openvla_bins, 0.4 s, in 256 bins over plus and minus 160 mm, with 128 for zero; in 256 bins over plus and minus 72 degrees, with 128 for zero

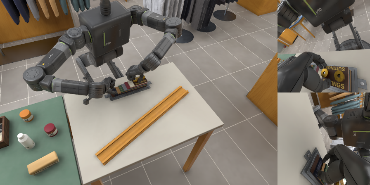R -146 -13 1111, 57 32 76, -40 -70 59, 13, tips 14 27 124, 15 67 125, 6 43 73, -10 41 65, -21 40 59. L -18 -77 1116, 1 64 77, 88 36 -32, 38, tips 16 -23 124, 24 -76 125, 6 -77 125, -10 -41 63, -21 -40 57. Base. Camera 872, 0 -65 -76

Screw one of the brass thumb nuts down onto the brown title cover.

128 128 128 128 128 128 33 128 128 128 128 128 128 128 128 128 128 128 128 128 128 128 128 128 128 128 128 128 90 127 128 128 128 132 128 128 134 128 128 128 130 128 129 130 128 128 128
